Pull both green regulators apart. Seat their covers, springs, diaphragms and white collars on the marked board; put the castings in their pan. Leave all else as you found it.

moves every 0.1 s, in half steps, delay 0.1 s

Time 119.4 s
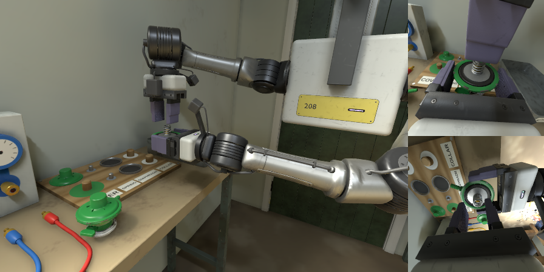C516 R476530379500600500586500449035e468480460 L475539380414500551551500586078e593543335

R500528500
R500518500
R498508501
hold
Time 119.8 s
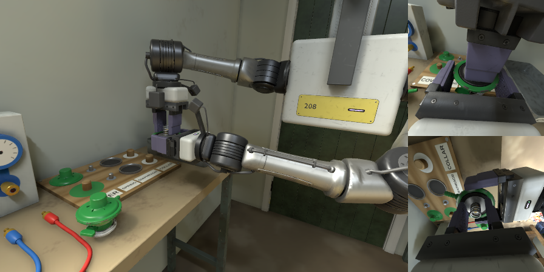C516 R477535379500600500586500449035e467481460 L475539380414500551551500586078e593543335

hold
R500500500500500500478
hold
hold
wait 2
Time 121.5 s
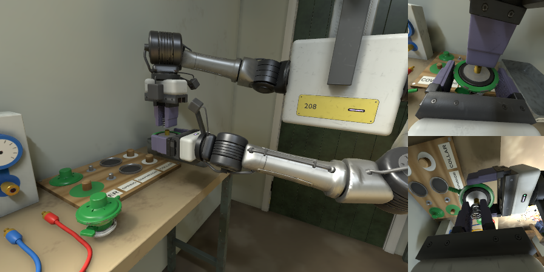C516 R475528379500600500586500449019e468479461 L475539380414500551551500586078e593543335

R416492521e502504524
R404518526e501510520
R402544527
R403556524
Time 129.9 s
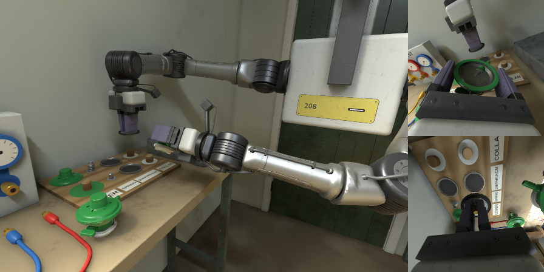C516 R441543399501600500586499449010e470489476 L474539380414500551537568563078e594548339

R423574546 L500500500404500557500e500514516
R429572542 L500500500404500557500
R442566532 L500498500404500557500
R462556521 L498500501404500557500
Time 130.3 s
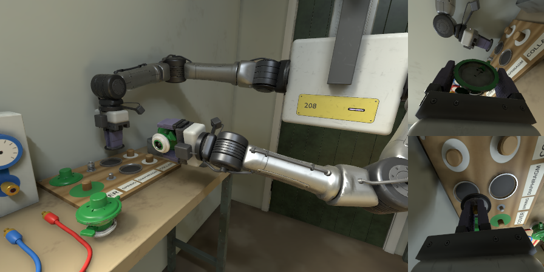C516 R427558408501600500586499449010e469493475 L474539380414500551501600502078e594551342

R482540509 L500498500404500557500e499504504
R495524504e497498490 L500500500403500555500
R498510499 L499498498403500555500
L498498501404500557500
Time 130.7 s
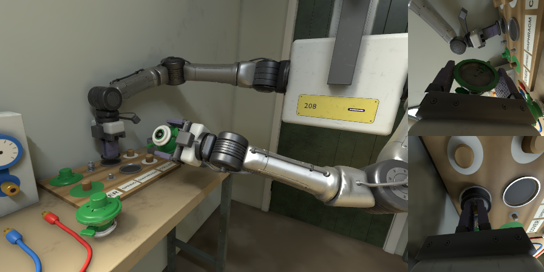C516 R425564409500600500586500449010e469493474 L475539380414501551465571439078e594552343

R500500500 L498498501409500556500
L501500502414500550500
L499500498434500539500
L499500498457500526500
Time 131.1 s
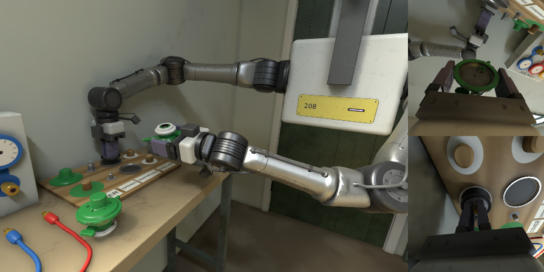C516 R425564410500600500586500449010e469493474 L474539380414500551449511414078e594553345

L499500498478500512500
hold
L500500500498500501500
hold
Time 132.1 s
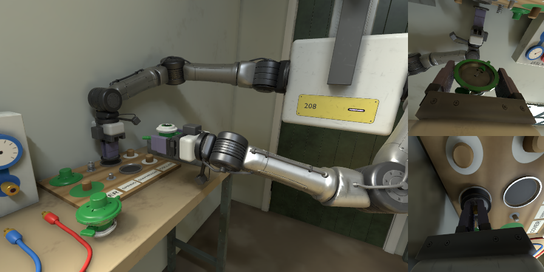C516 R425566410500600500586500449010e469493473 L474539380414500551449500414078e594553345

R500522500
R500514500500500500513
R500508500
hold
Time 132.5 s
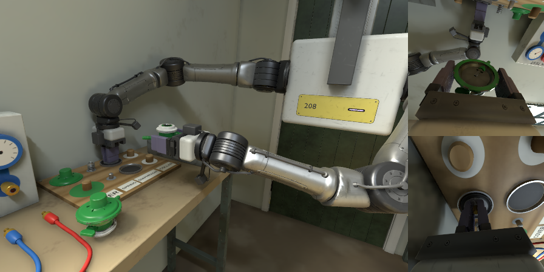C516 R425569410500600500586500449010e468494472 L474539380414500551449500414078e594553345

hold
hold
hold
hold
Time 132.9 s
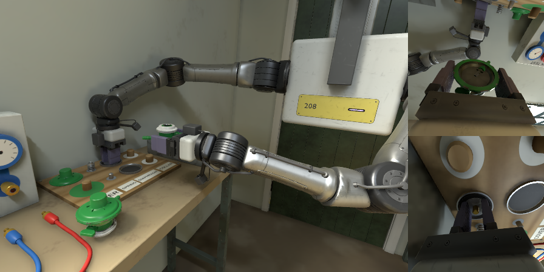C516 R425570410500600500586500449023e468494472 L474539380414500551449500414078e594553345

hold
R500490500
R500480500
R503460497
R511444493500500500540
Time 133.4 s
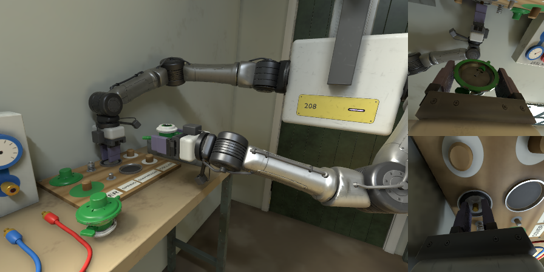C516 R425566410500600500586500449023e469494473 L474539380414500551449500414078e594553345

R526430482498500501540
R543426474500500500540
R557424466500500500540
R566426459500500500535
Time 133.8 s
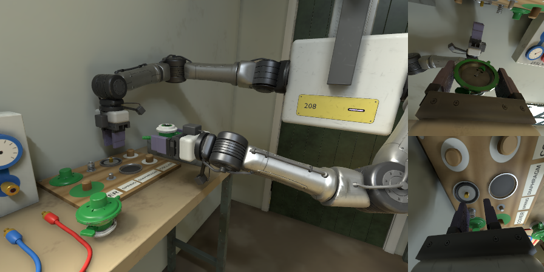C516 R433551405500600500586500449040e470491477 L474539380414500551449500414078e594553345

R569428458e501474496
R569428458e499472488
R569426458
R569428458
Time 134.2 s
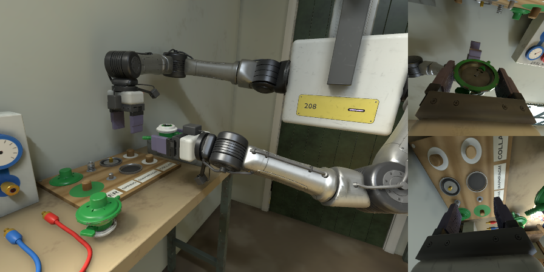C516 R447536396499600500586500449066e470486475 L474539380414500551449500414078e594553345

R571434456 L500498500
R571446456
R573462455
R573478455
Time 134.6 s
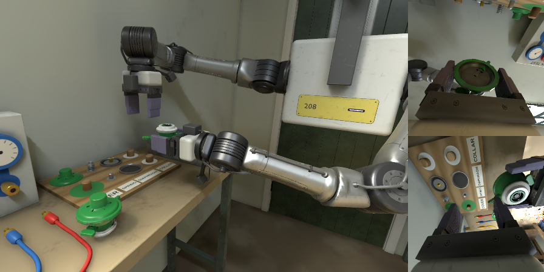C516 R462524387499600499586500449066e469481469 L474539380414500551449500414078e594553345

R569498458e496478462
R562510462e497480459
R546522473
R529534484
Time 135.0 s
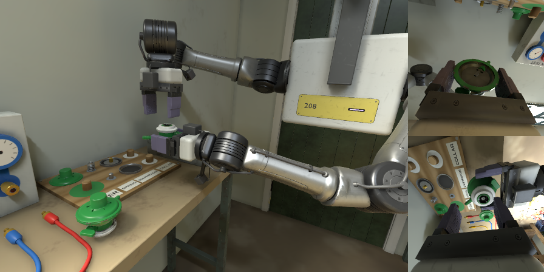C516 R475525379500600500586500449066e468478461 L474539380414500551449500414078e594553345

R513540494
R504538499
R498528501
R498516501
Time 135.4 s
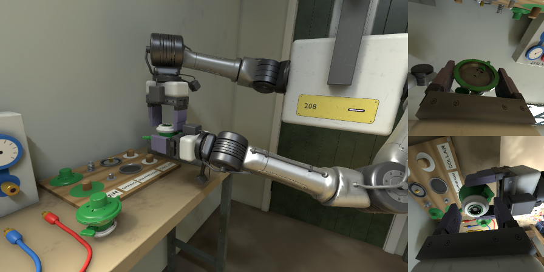C516 R477533379500600500586500449066e467480460 L474539380414500551449500414078e594553345

hold
hold
R499500498500500500460
R499500498500500500460
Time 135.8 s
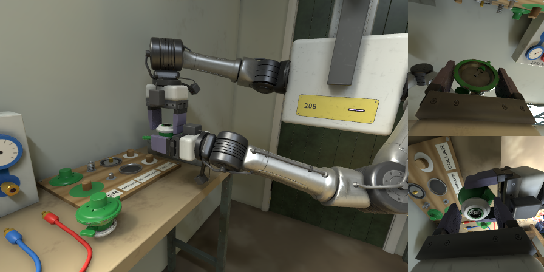C516 R477534379500600500586500449066e467481460 L474539380414500551449500414078e594553345

R500500500500500500460
R500498500500500500460
R500500500500500500460
R500500500500500500490
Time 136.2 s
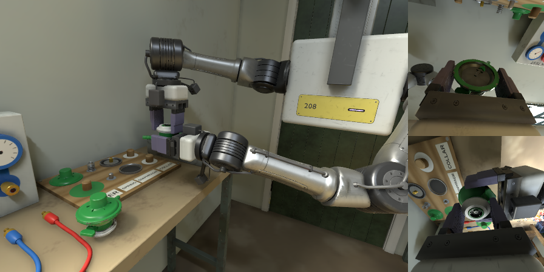C516 R476534379500600500586500449052e467481460 L474539380414500551449500414078e594553345

R500500500500500500490
R500500500500500500490
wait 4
R500494500
R500490500
R500480500
R500468500
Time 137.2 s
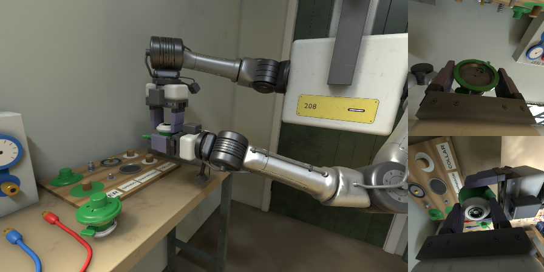C516 R476533379500600500586500449052e467480460 L474538380414500551449500414078e594553345

R500454500
R495454505
R484456517
R470464535e506496538
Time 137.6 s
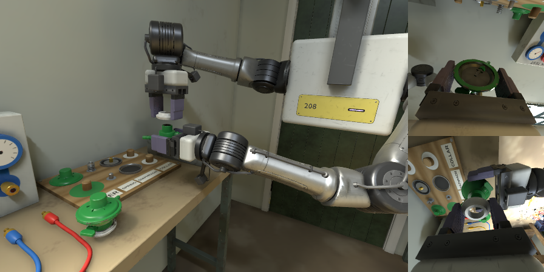C516 R475523380500600499586500449052e468478462 L474539380414500551449500414078e594553345

R451482557
R438500571
R436522576
R439538573
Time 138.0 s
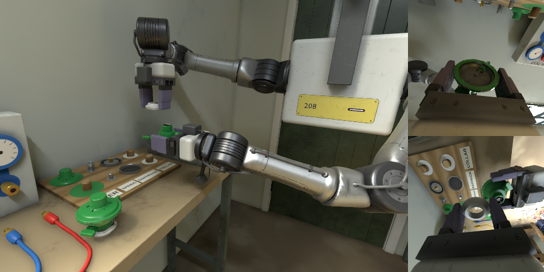C516 R464522393500600499586499449052e470483475 L474539380414500551449500414078e594553345

R440556568
R441566566
R445572565
R445572565
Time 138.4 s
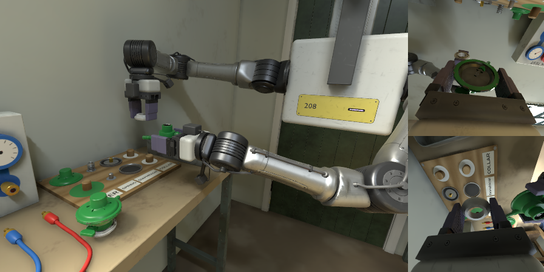C516 R452535407500600500586500449052e473491486 L474539380414500551449500414078e594553345

R445572565
R445572565
R446570562
R451568557
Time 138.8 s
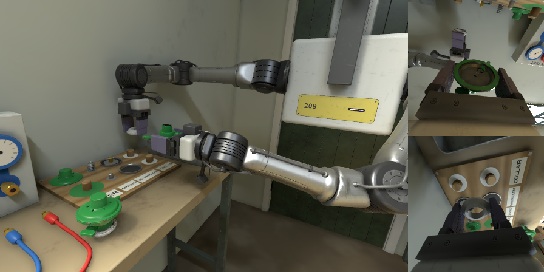C516 R441550420500600500586500449052e477496494 L474539380414500551449500414078e594553345

R462562543
R476552527
R489536511
R495522504
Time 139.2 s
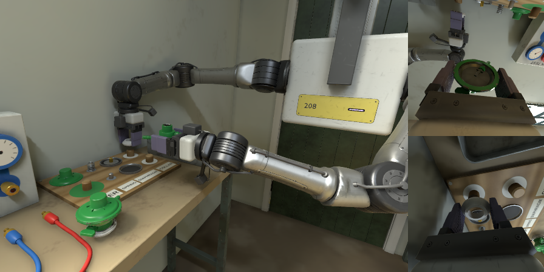C516 R435561427500600500586500449052e478498495 L474539380414500551449500414078e594553345

R498510501
hold
hold
hold
R500504500
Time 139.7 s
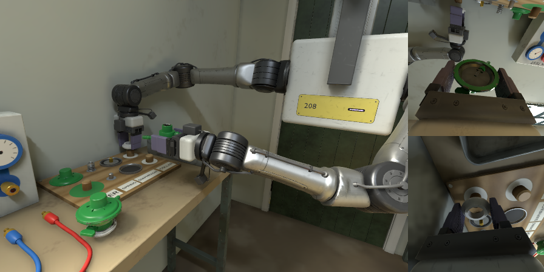C516 R435562427500600500586500449052e477498495 L474539380414500551449500414078e594553345

R500510500
R500520500
R500526500
R500530500
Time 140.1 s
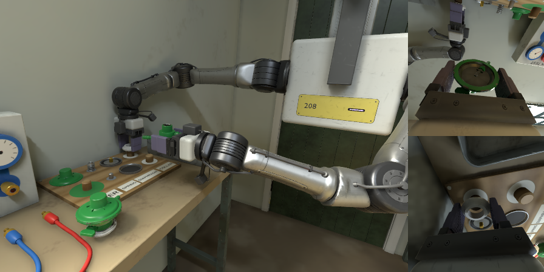C516 R435566427500600500586500449052e477498494 L474539380414500551449500414078e594553345

R500528500
R500522500
R500512500500500500512
R500506500
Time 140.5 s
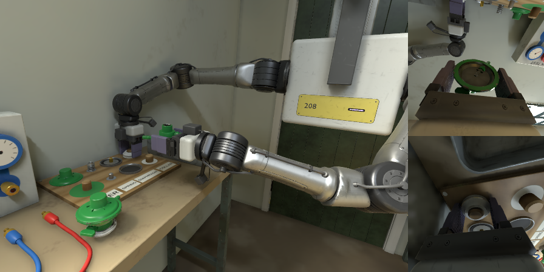C516 R435571427500600500586500449052e476498493 L474539380414500551449500414078e594553345

hold
hold
hold
hold
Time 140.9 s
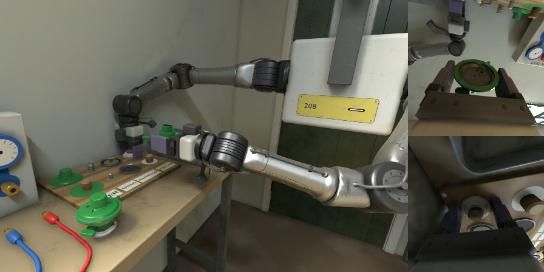C516 R435571427500600500586500449064e476498493 L474539380414500551449500414078e594553345

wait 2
R500490500
R500480500
R503460495
R509442487500500500494
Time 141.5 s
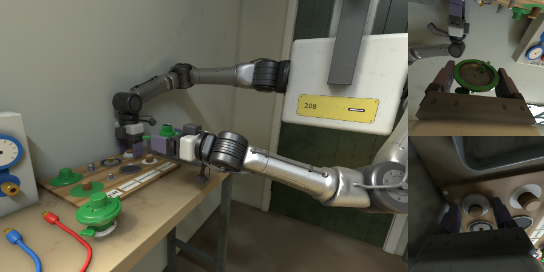C516 R435567427500600500586500449064e477498494 L474539380414500551449500414078e594553345

R521428471
R536424457
R547424444
R554426438
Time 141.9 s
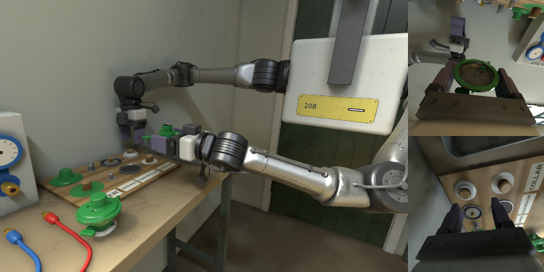C516 R442551419500600500586500449058e476496493 L474539380414500551449500414078e594553345

R555428435
R555428435
R555426435e482468455 Le498500501
R555428435e482460449
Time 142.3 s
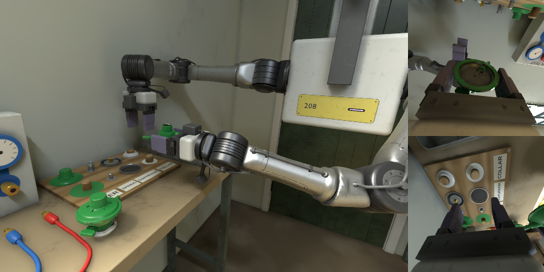C516 R453536406500600500586500449058e473492485 L474539380414500551449500414078e594553345

R554430433
R555442435
R556458433
R558476432
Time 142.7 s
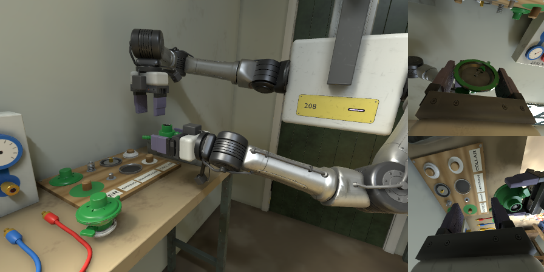C516 R465524392500600500586500449058e470484474 L474539380414500551449500414078e594553345

R555494435
R550506441
R538522457
R524534473e497496472
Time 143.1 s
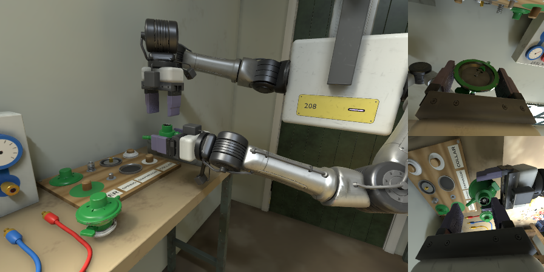C516 R475525380500600500586500449058e468481462 L474539380414500551449500414078e594553345

R509540489
R503538497
R500530500
R500516500
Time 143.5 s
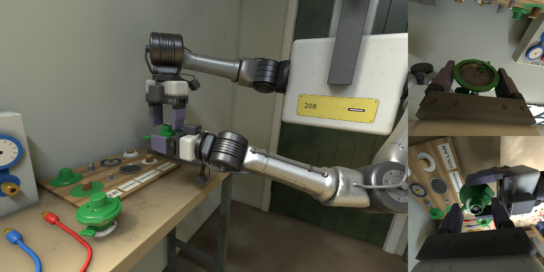C516 R477532379500600500586500449058e467482460 L474539380414500551449500414078e594553345

R498506501
hold
hold
R500500500500500500460
R500500500500500500460
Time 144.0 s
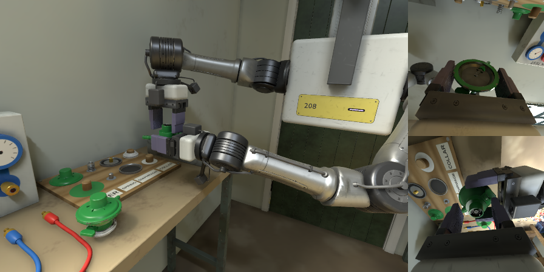C516 R476533379500600500586500449058e467482460 L474539380414500551449500414078e594553345

R500500500500500500460
R500500500500500500460
R500500500500500500460
R500500500500500500464
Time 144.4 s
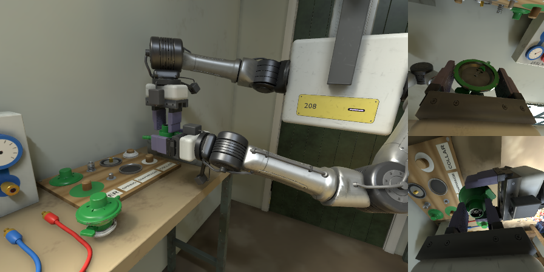C516 R476533379500600500586500449027e467482460 L474539380414500551449500414078e594553345

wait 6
L500498500500500500516
hold
hold
hold
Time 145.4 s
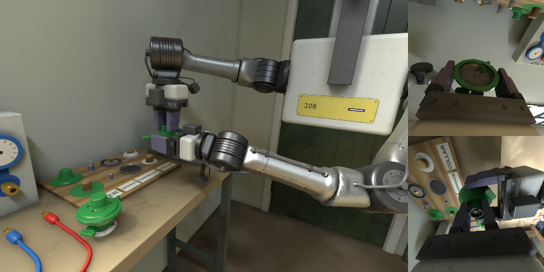C516 R476533379500600500586500449026e467482460 L474539380414500551449500414078e594553345

hold
hold
hold
hold
R496498501 L507502496e506500490
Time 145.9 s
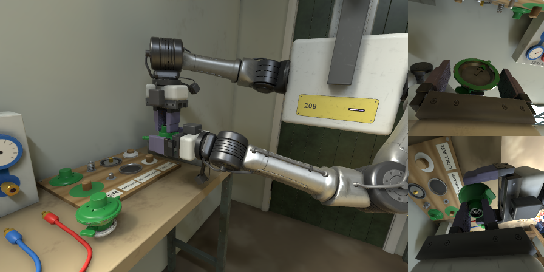C516 R476533379500600500586500449026e467482460 L474539380414500551449500414094e594553345

R491498505 L518502489e517504479
R482498509 L537500475e534510464
R471500516 L560498463e553518452
R466500528 L571500458e564520447
